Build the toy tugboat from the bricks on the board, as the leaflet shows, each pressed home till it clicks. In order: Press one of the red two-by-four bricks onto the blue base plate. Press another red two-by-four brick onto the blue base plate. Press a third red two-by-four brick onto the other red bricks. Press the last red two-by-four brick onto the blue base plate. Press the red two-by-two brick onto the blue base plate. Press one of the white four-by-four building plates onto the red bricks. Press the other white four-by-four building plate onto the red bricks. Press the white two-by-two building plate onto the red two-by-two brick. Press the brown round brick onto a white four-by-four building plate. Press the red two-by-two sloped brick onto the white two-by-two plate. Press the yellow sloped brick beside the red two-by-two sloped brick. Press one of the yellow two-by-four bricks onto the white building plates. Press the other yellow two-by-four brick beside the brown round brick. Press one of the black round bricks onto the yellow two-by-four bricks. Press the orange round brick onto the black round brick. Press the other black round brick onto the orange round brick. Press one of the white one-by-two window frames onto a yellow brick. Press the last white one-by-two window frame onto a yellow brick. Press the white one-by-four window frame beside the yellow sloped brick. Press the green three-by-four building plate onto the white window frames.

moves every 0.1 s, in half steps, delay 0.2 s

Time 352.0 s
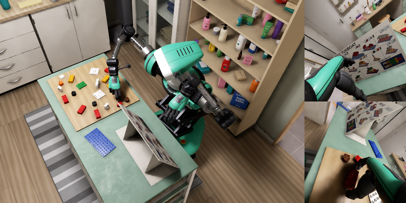C551 R446846545500600500514501401076t515501624i523592626m506592625r490540566l479539560e454800647 L532783458500600499574500567096t515512623i521394624m504394625r487393622l472396602e601800457

R496502495t500503500i500498500m500497500
Rt500505500i500496500m500495500
Rt500505500i500496500m500495500
Rt500505500i500496500m500495500
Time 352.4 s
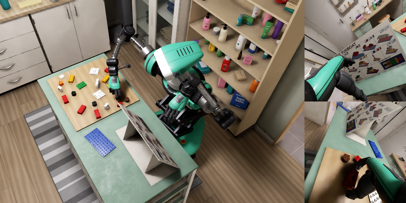C551 R446846545500600500514500401075t515502624i523592625m506592625r490540566l479539560e454800647 L532783458500600499574500567096t515512623i521394624m504394625r487393622l472396602e601800457

Rt500505500i500495500m500495500
Rt500505500m500495500
Rt500505500i500495500m500495500
Rt499500500i501500500m501500500
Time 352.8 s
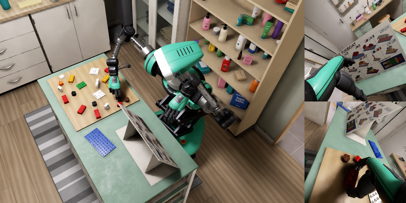C551 R446846545500600500514500401063t515508624i523586625m506585625r490540566l479539560e454800647 L532783458500600499574500567096t515512623i521394624m504394625r487393622l472396602e601800457

Rt500513499i500495500m500495499r500500499l500500499
Rt501526497i499489499m500489498r500500497l501500497
Rt503535493i498484498m499483496
Ri499483498r500500497
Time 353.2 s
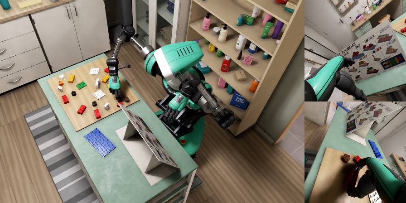C551 R446846545500600500514500401060t515510624i524584626m506584625r490540565l478539559e454800647 L532783458500600499574500567096t515512623i521394624m504394625r487393622l472396602e601800457

Rt503534493i499482498m500481496r500500497l501501497
hold
Rr500500497
Rr500501497l500500498
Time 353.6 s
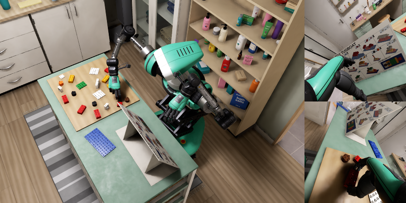C551 R446846545500600500514500401057t515511624i524583625m506583625r490540562l479539556e454800647 L532783458500600499574500567096t515512623i521394624m504394625r487393622l472396602e601800457

hold
Rm499482496r500501497l500500498
hold
hold
Rr500501499l500501499
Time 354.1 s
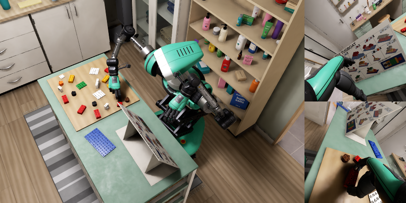C551 R446846545500600500514500401057t515511625i524583625m506583625r490541558l479540553e454800647 L532783458500600499574500567096t515512623i521394624m504394625r487393622l472396602e601800457

hold
R495504495
Rr500501499l500501499
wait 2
R496472495
R491440496
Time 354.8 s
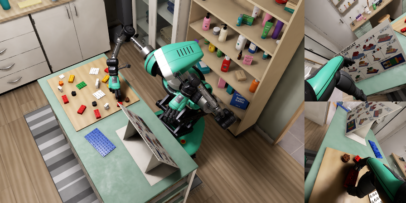C551 R446846545500600500514500401057t515511625i524583625m506583625r490542556l478542551e454800647 L532783458500600499574500567096t515512623i521394624m504394625r487393622l472396602e601800457

R466428503
R435438512
R401464519
R379488521
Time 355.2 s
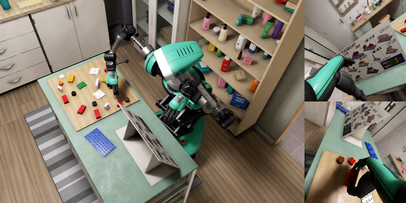C551 R441834546500600500514500401057t515511625i524583625m506583625r490542556l478542551e455797646 L532783458500600499574500567096t515512623i521394624m504394625r487393622l472396602e601800457

R370500523
R370500523
R370500525
R370500525
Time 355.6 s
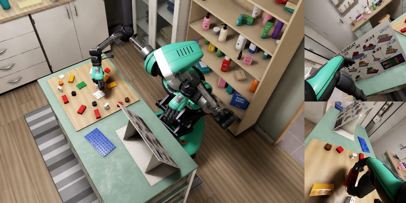C551 R416831552501600500514500401057t515511625i524583625m506583625r490542556l478542551e452797642 L531783458500600499574500567096t515512623i521394624m504394625r487393622l472396602e601800457

R372502525
R377502521
R401500517e483512467
R428500511e488518485
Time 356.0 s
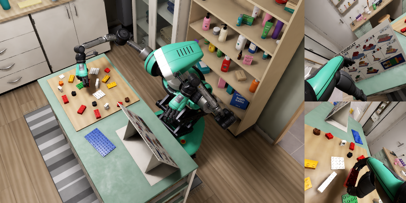C551 R389831559501600500514500401057t515511625i524583625m506583625r490542556l478542551e445795629 L532783458500600499574500567096t515512623i521394624m504394625r487393622l472396602e601800457

R458500507
R480500501
hold
hold
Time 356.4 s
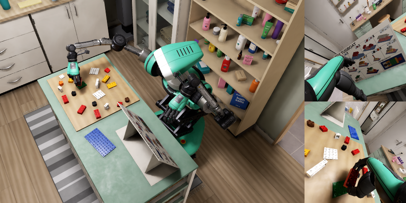C551 R377831561501600500513500401057t515511625i524583625m506583625r490542556l478542551e440799617 L531783458500600499574500567096t515512623i521394624m504394625r487393622l472396602e601800457

hold
B500500507
B500501518
R495500495500500500500 B500501531
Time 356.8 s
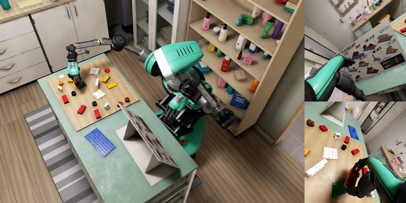C551 R377831561500600501513501401057t515511625i524583625m506583625r490542556l478542551e440799617 L532783458500600499574500567096t515512623i521394624m504394625r487393622l472396602e601800457

B500502542
B499502553
B499503562
B500503569
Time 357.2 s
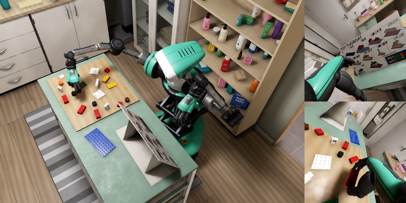C551 R381831541500600500524500403057t515511625i524583625m506583625r490542556l478542551e437799606 L545783455500600499566500575096t515512623i521394624m504394625r487393622l472396602e612800461

B500503573
B500503574
B502503573
B500502573
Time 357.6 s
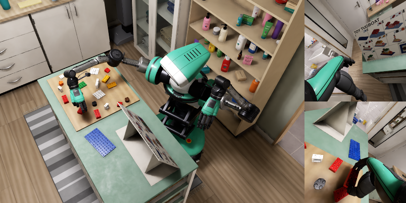C551 R397831500499600502544502410057t515511625i524583625m506583625r490542556l478542551e437799580 L577785450500600501549499587096t515512623i521394624m504394625r487393622l472396602e637799473

B498502568
B498503561
B499503552
B500502541
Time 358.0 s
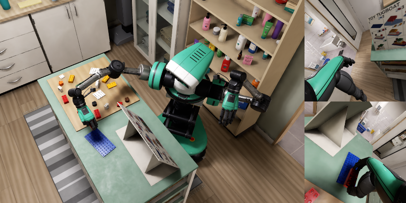C551 R416831469500600500561500421057t515511625i524583625m506583625r490542556l478542551e440800553 L601783458501600499530501595096t515512623i521394624m504394625r487393622l472396602e658797489

B500501529
B500501516
R492504494
hold
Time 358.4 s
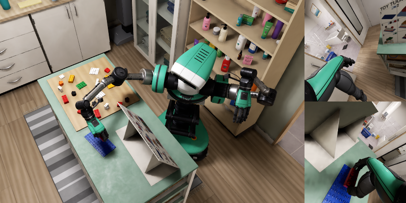C551 R431831452499600500570501428057t515511625i524583625m506583625r490542556l478542551e445800537 L616783461500600500519500598096t515512623i521394624m504394625r487393622l472396602e669797501

hold
hold
hold
hold
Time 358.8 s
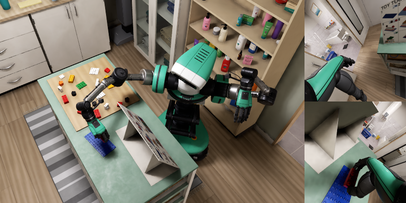C551 R432831451500600500570501429057t515511625i524583625m506583625r490542556l478542551e446800536 L617783461500600500519500598096t515512623i521394624m504394625r487393622l472396602e670797502

R491530496 L498502499
R489554499
R487560499 L495502497
R489548497499502498500
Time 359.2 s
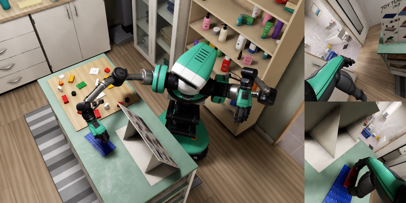C551 R431835452499600500570501429057t515511625i524583625m506583625r490542556l478542551e445801537 L617783462500600500519500598096t515512623i521394624m504394625r487393622l472396602e670797502

R493530496
hold
hold
R494502493
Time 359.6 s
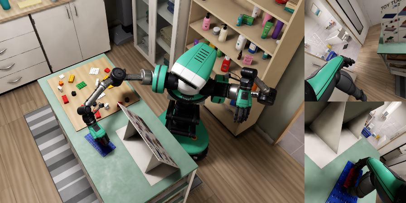C551 R430843453500600500569500428057t515511625i524583625m506583625r490542556l478542551e443804540 L617783462500600500519500598096t515512623i521394624m504394625r487393622l472396602e670797502

hold
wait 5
R493504491
hold
hold
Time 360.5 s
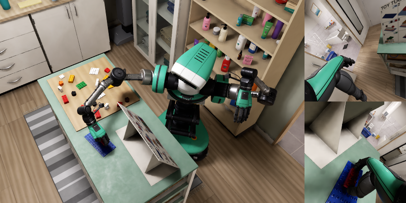C551 R430842452500600500569500428057t515511625i524583625m506583625r490542556l478542551e443804540 L617783462500600500519500598096t515512623i521394624m504394625r487393622l472396602e670797502

hold
R494510502502496501500
R493516506
R495518504
